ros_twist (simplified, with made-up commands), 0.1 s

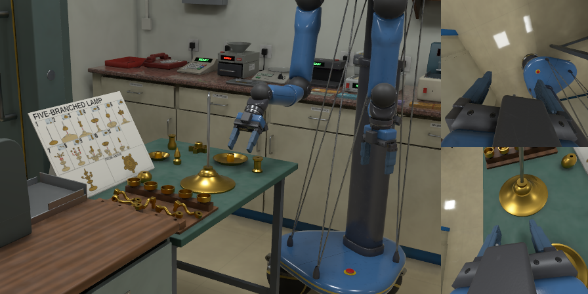R 543 36 100, 59 35 -72, 51 -86 0, 62. L 277 419 106, 0 0 -100, 0 -100 0, 94. Base. Camera 1578 1683 673, -48 -83 -28, -87 50 2

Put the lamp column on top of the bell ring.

right_twist: {linear: {x: -0.220, y: -0.041, z: -0.006}, angular: {x: 0.05, y: -0.10, z: -0.01}}
right_gripper: {position: 0.062}
left_twist: {linear: {x: 0.000, y: 0.000, z: 0.000}, angular: {x: 0.00, y: 0.00, z: 0.00}}
left_gripper: {position: 0.094}
cmd_vel: {linear: {x: 0.000, y: 0.000}, angular: {z: 0.00}}
